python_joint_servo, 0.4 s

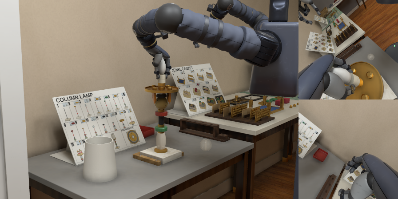R joints 122 58 -86 130 86 -99 82, 427 -214 473, 0 0 -100, 98 -22 0, 50, tips 15 14 124, 24 79 125, 6 79 125, -10 40 67, -21 39 60. L joints 114 42 -112 95 140 -65 -65, 485 121 359, -1 1 -100, 25 97 1, 22, tips 14 -27 124, 24 -66 125, 5 -64 125, -10 -40 59, -21 -40 53. Torso joints 728. Base. Camera -209 1562 560, 45 -87 -19, -89 -46 0
right.servo_j([2.134, 1.010, -1.506, 2.261, 1.501, -1.724, 1.426])
right.gripper.move(0.050)
right.move_thumb(0.015, 0.014, 0.124)
right.move_index(0.024, 0.079, 0.125)
right.move_middle(0.006, 0.079, 0.125)
right.move_ring(-0.010, 0.040, 0.067)
right.move_little(-0.021, 0.039, 0.060)
left.servo_j([1.988, 0.737, -1.954, 1.660, 2.443, -1.142, -1.136])
left.gripper.move(0.022)
left.move_thumb(0.014, -0.027, 0.124)
left.move_index(0.024, -0.066, 0.125)
left.move_middle(0.005, -0.064, 0.125)
left.move_ring(-0.010, -0.040, 0.059)
left.move_little(-0.021, -0.040, 0.053)
torso.move(0.728)
base.move(0.000, 0.000, 0.000)

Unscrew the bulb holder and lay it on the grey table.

right.servo_j([2.132, 1.014, -1.507, 2.265, 1.498, -1.722, 1.425])
right.move_ring(-0.010, 0.041, 0.066)
left.servo_j([2.309, 0.786, -2.293, 1.987, 2.118, -0.617, -0.211])
left.gripper.move(0.008)
left.move_thumb(0.017, -0.046, 0.118)
left.move_index(0.022, -0.055, 0.122)
left.move_middle(0.006, -0.056, 0.122)
left.move_ring(-0.010, -0.042, 0.056)
left.move_little(-0.021, -0.041, 0.052)
torso.move(0.730)
